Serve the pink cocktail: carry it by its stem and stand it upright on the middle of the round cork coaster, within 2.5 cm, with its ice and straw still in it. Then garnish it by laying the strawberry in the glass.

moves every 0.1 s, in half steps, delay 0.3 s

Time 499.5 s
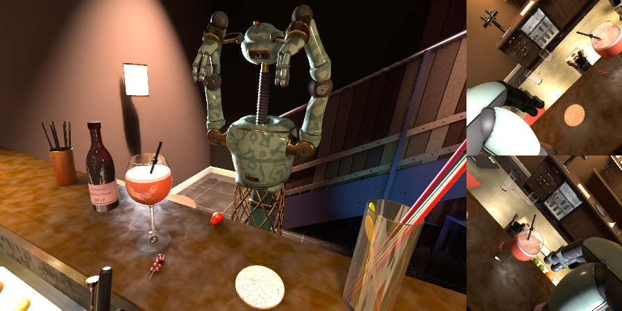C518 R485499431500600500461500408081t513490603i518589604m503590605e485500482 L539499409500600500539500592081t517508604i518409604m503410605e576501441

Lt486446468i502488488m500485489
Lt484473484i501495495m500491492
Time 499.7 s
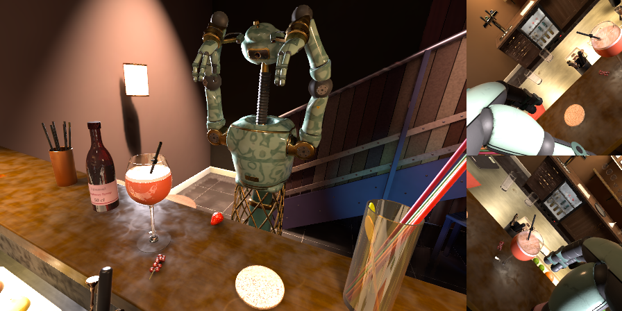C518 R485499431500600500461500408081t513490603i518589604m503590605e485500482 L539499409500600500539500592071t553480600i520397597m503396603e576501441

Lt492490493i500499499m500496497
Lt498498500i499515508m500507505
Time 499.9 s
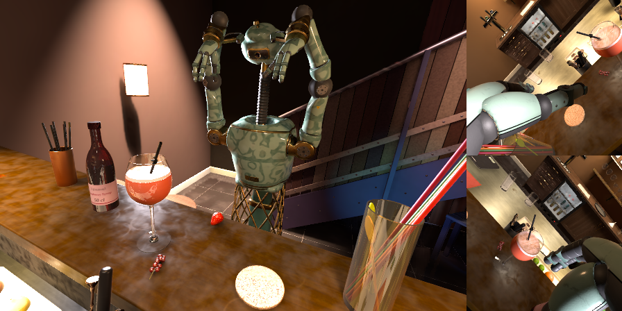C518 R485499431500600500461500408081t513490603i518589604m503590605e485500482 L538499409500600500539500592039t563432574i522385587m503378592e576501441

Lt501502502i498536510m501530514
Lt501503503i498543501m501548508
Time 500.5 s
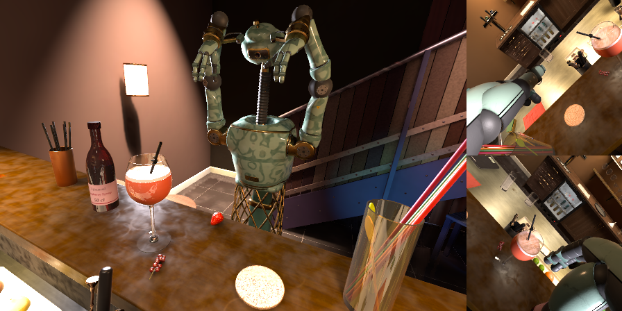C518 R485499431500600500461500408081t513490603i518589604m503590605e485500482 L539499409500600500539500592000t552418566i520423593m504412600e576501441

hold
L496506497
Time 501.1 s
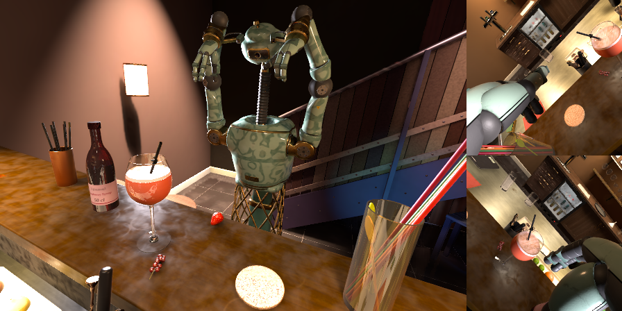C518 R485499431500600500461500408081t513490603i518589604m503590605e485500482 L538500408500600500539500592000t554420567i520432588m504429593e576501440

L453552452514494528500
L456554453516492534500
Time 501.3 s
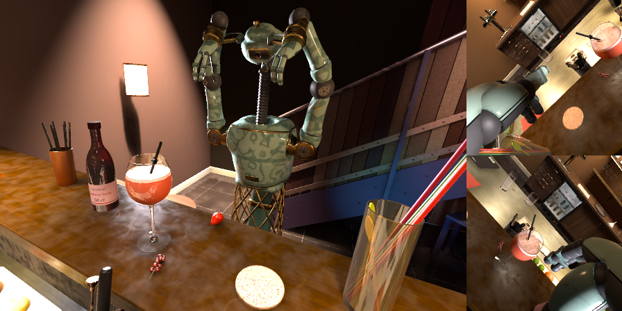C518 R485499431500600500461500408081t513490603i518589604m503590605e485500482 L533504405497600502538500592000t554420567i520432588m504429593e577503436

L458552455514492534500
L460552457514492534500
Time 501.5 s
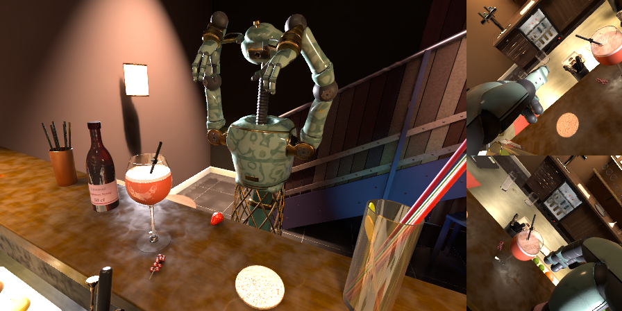C518 R485499431500600500461500408081t513490603i518589604m503590605e485500482 L528509399488599506537499593000t554420567i520432588m504429593e580505431

L460554457516492534500
R501502504 L460554457516494534500
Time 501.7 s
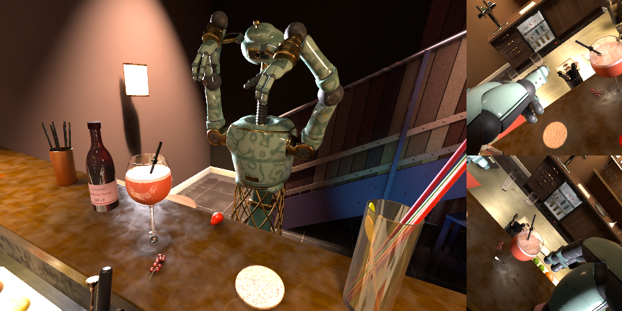C518 R485499431500600500461500408081t513490603i518589604m503590605e485500482 L522515394476596512534497594000t554420567i520432588m504429593e582508426

L460556457516494532500
L460556459516492532500
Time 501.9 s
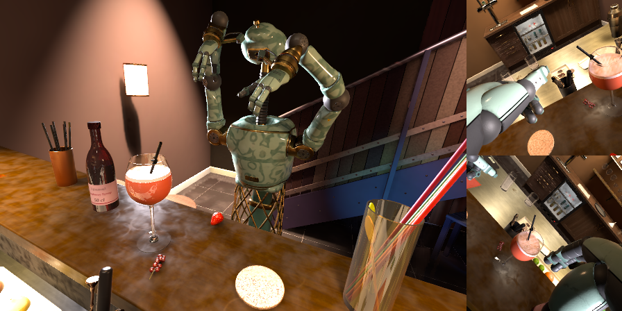C518 R485499431500600500461500408081t513490603i518589604m503590605e485500482 L517521389463591517532495595000t554420567i520432588m504429593e585512421

L461556461518490532500
L463556462518490532500
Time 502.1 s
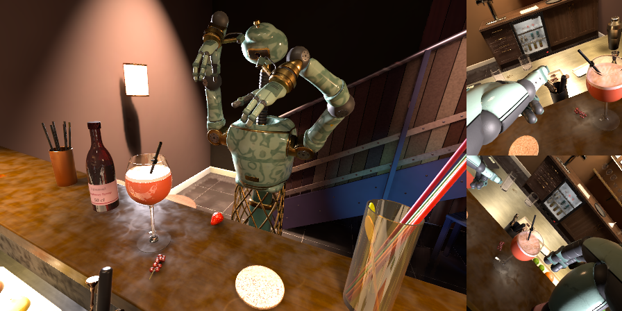C518 R485499431500600500461500408081t513490603i518589604m503590605e484500482 L512527384452585522530493595000t554420567i520432588m504429593e586516417

L463554464518490530500
L463554466518490530500
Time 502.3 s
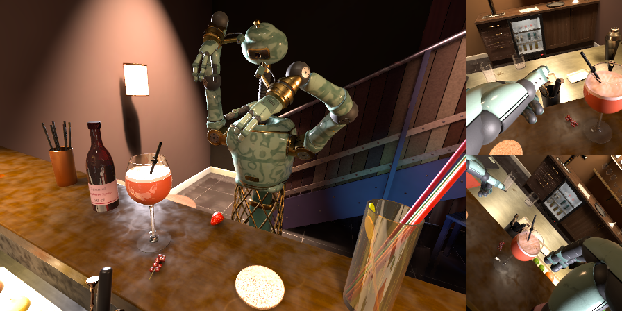C518 R485499431500600500461500408081t513490603i518589604m503590605e485500482 L507533379441577526528490595000t554420567i520432588m504429593e586520413

L463554466518488530500
L464554468518488530500
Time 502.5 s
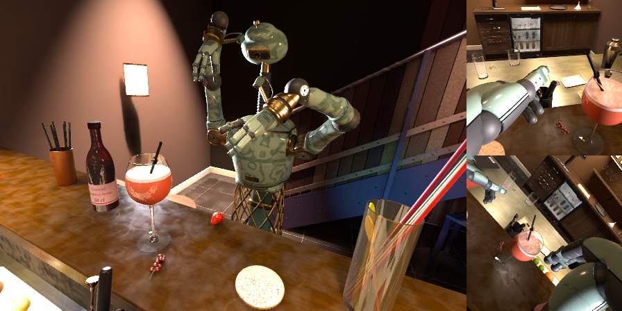C518 R485499431500600500461500408081t513490603i518589604m503590605e485500482 L503539374431567529526486595000t554420567i520432588m504429593e586525410

L464554472518488530500
L462554475518486530500
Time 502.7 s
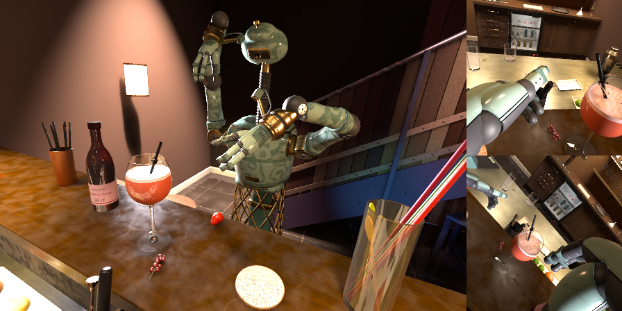C518 R485499431500600500461500408081t513490603i518589604m503590605e485500482 L499545370423556531524482595000t554420567i520432588m504429593e585530407

L463554477518486530500
L461554481520486530500
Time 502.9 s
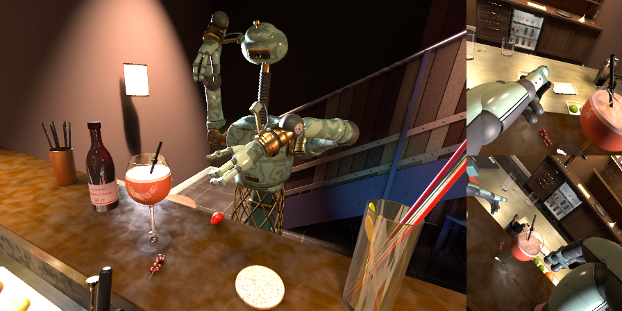C518 R485499431500600500461500408081t513490603i518589604m503590605e485500482 L494551366416545531523478595000t554420567i520432588m504429593e583535404

L460552483520486528500
L458550485518486528500
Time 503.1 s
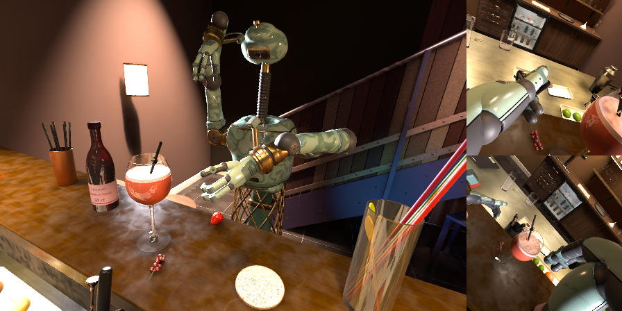C518 R485499431500600500461500408081t513490603i518589604m503590605e485500482 L490556363410533529521473594000t554420567i520432588m504429593e581540402

L454550490518486530500
L447552497518486530500
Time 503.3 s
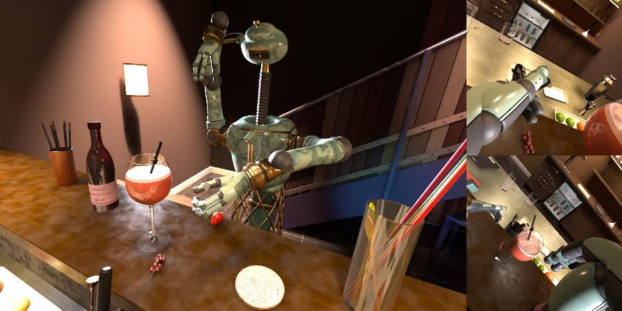C518 R485499431500600500461500408081t513490603i518589604m503590605e485500482 L485562360406520527519468593000t554420567i520432588m504429593e577546401

L440552504518486528500
L433546515515488524500
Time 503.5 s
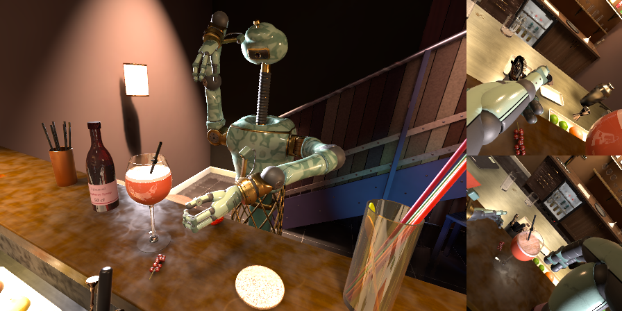C518 R485499431500600500461500408081t513490603i518589604m503590605e485500482 L480567358403508523518463591000t554420567i520432588m504429593e572552400

L429538527510490519500
L438526532507492511500
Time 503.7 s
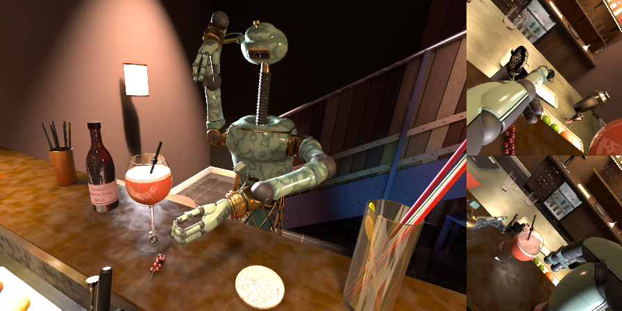C518 R485499431500600500461500408081t513490603i518589604m503590605e485500482 L474573357402495518518459589000t554420567i520432588m504429593e565561401

L456514532
L479502525
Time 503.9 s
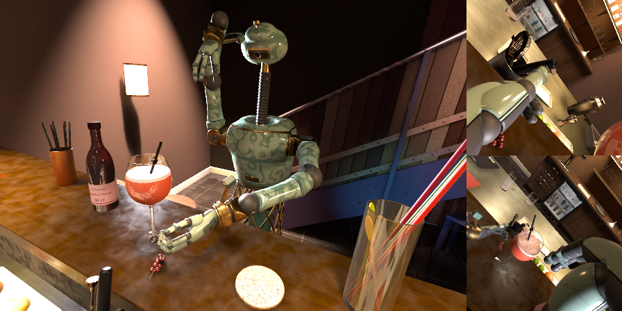C518 R485499431500600500461500408081t513490603i518589604m503590605e485500482 L466577358402486513518456588000t554420567i520432588m504429593e556568405

L498498514
L507496507
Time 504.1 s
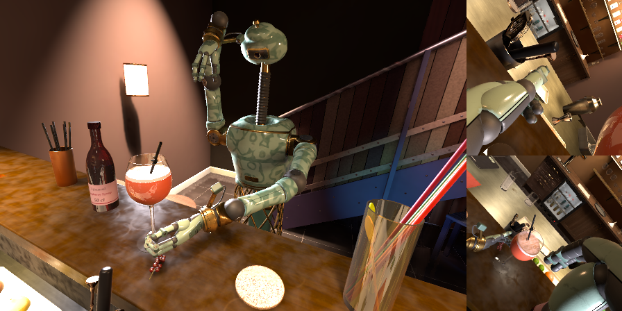C518 R485499431500600500461500408081t513490603i518589604m503590605e485500482 L459580361402482511518454587000t554420567i520432588m504429593e550570408

hold
hold
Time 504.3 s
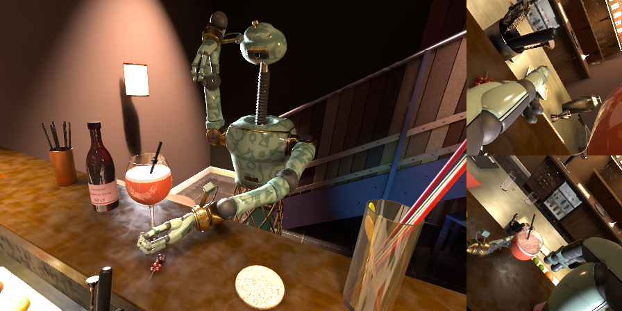C518 R485499431500600500461500408081t513490603i518589604m503590605e485500482 L457581363402482511518454587000t554420567i520432588m504429593e549570409

L505496507
L501496510i499511494m500512494
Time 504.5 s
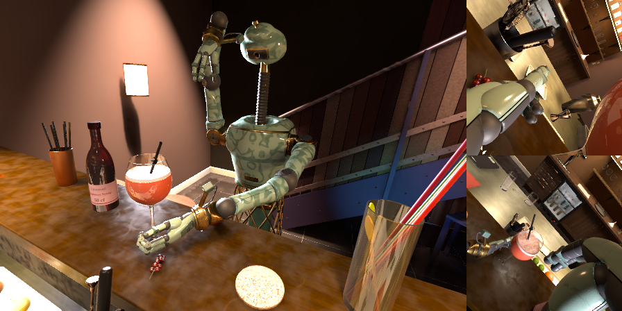C518 R485499431500600500461500408081t513490603i518589604m503590605e485500482 L457581362402482510518454587000t554420567i520432588m504429593e549570409

L494496519
L487494526i500510494m500512493
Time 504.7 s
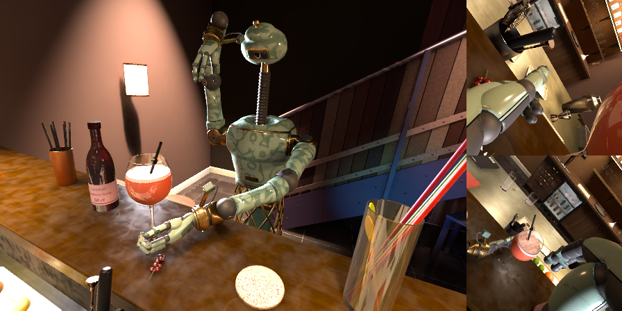C518 R485499431500600500461500408081t513490603i518589604m503590605e485500482 L457581362402482510518454587000t554420567i520432588m504429593e549570409

L482492533i500509493m500510492
L480494535i500508492m500509491
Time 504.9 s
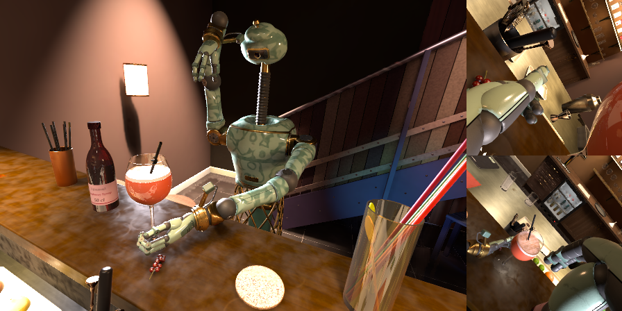C518 R485499431500600500461500408081t513490603i518589604m503590605e485500482 L456581363402482510518454587000t554420567i519438585m504436590e548570409

L482494533i500507492m500507491
L485494526i500505491m500506491
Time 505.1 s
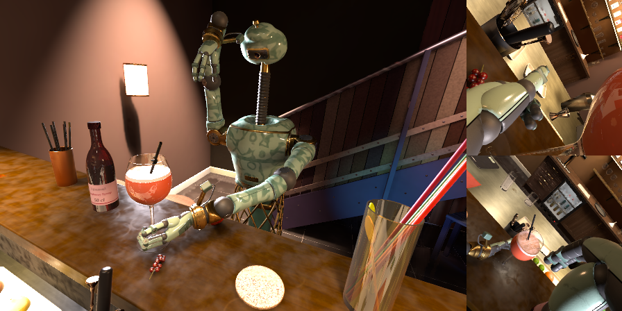C518 R485499431500600500461500408081t513490603i518589604m503590605e485500482 L454580365402482511518454587000t554420567i519444581m504443586e546567410

L493494521i500505491m500505490
L498496516i500505491m500506490
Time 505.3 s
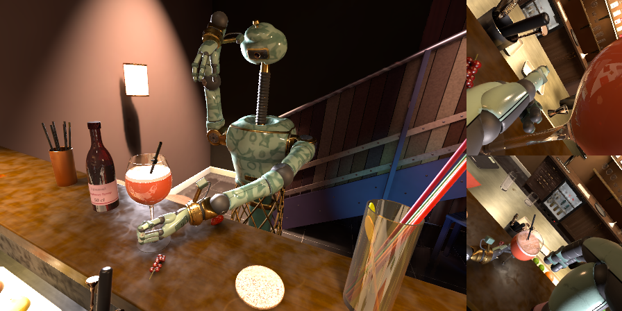C518 R485499431500600500461500408081t513490603i518589604m503590605e485500482 L451580368402482510518454587000t554420567i519450576m504449579e544565411

Li500505491m500505490
L505498507i500504491m500505490
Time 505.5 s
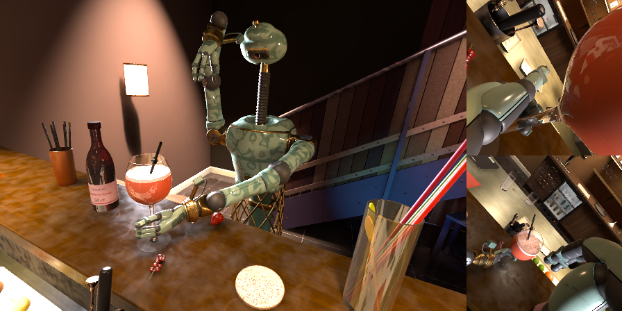C518 R485499431500600500461500408081t513490603i518589604m503590605e485500482 L449580370402482510518454587000t554420567i519453570m504452574e542564412

L505498507i500499500m499500500
Lt499499500i500500499m500500499
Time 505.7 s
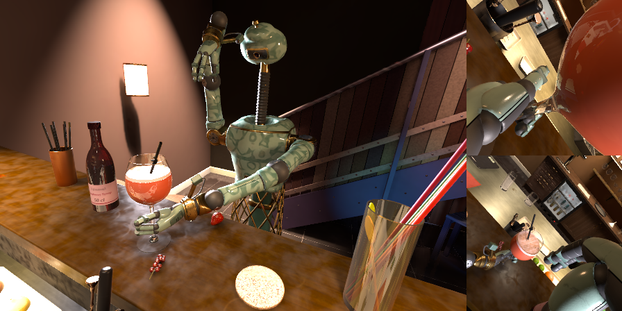C518 R485499431500600500461500408081t513490603i518589604m503590605e485500482 L448579371402482510518454587000t554420567i519456564m504456567e542564412

Li500500498m500500498
Li500500498m501500498
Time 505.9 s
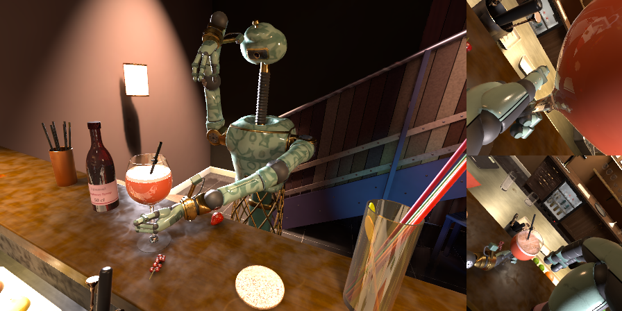C518 R485499431500600500461500408081t513490603i518589604m503590605e485500482 L448580371402482511518454587000t554420567i519459559m504459561e542564412

Li500500498m500500498
Li500500497m500500497
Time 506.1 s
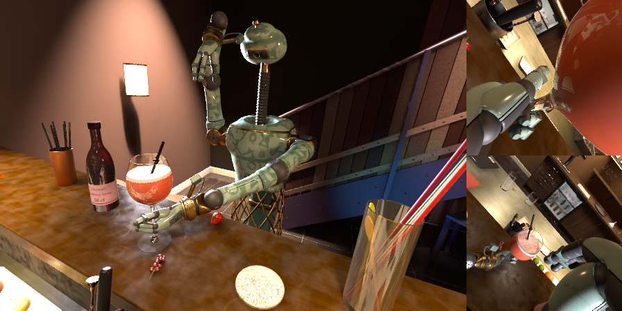C518 R485499431500600500461500408081t513490603i518589604m503590605e485500482 L448580371402482511518454587000t554420567i519458560m504458562e542564412

Lt500501500
Lm500500497
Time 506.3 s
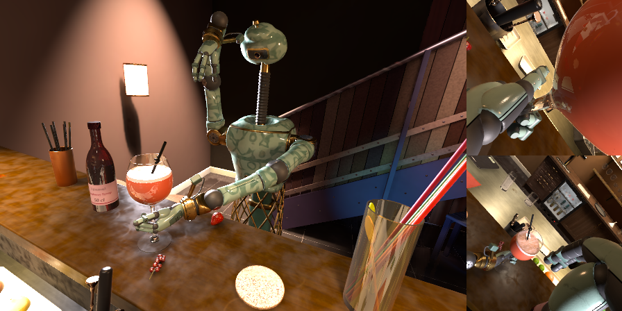C518 R485499431500600500461500408081t513490603i518589604m503590605e485500482 L448580371402482511518454587000t554419567i519458559m504458560e542564412

Li500500497m500500497
Lm500500497
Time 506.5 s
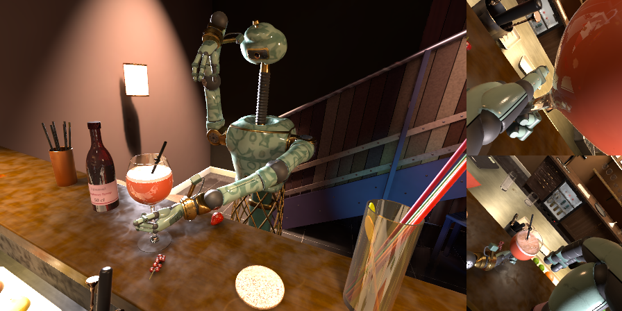C518 R485499431500600500461500408081t513490603i518589604m503590605e485500482 L448580371402482511518454587000t554419567i519458558m504458559e542564412

Lt501500500m500500497
Li500500497m500499497
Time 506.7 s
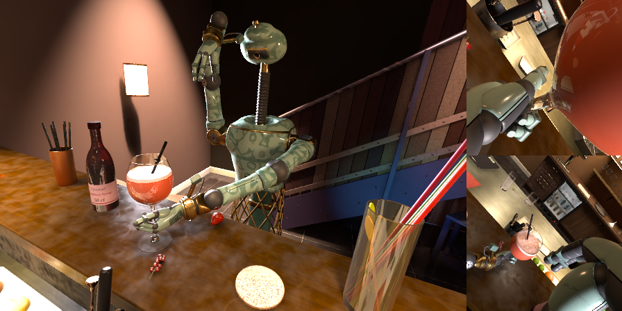C518 R485499431500600500461500408081t513490603i518589604m503590605e485500482 L448580371402482511518454587000t553419567i519458557m504458557e542564412

Lm500499497
Li500500497m500499497
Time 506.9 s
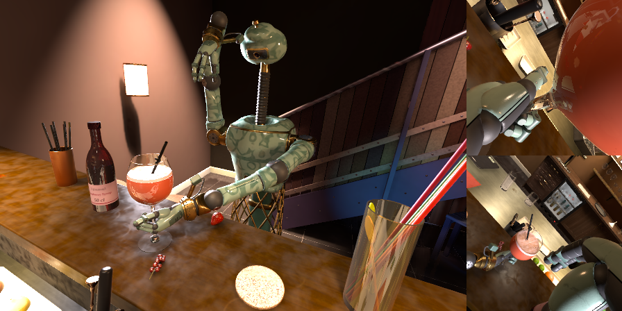C518 R485499431500600500461500408081t513490603i518589604m503590605e485500482 L448580371402482510518454587000t553419567i519459556m504458555e542564412

Li500500497m500499496
Li501500496
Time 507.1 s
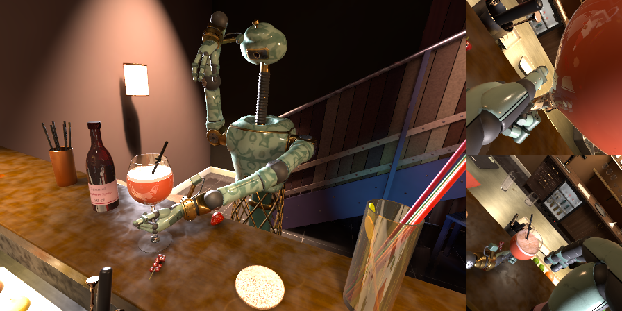C518 R485499431500600500461500408081t513490603i518589604m503590605e485500482 L448580371402482510518454587000t554419567i519459556m504458554e542564412

L507494507m500499496
L507490505m500499496
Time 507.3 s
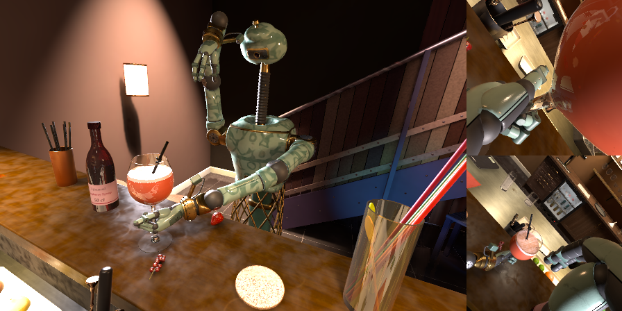C518 R485499431500600500461500408081t513490603i518589604m503590605e485500482 L448580371402482510518454587000t554419567i519459556m504458553e542564412

L507484505i500500496m500499496
L507480507
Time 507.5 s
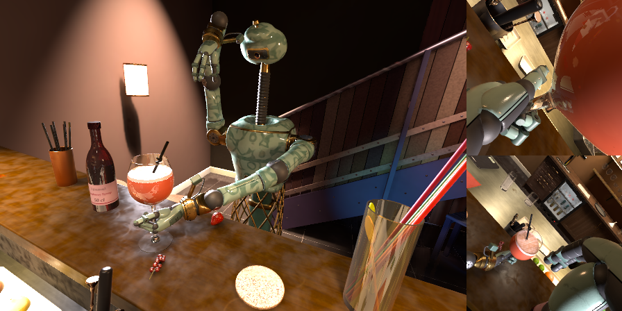C518 R485499431500600500461500408081t513490603i518589604m503590605e485500482 L448580371402482510518454587000t554419567i519460555m504459551e542564412

L511476507m500498497
L517472504i500499496m500498497
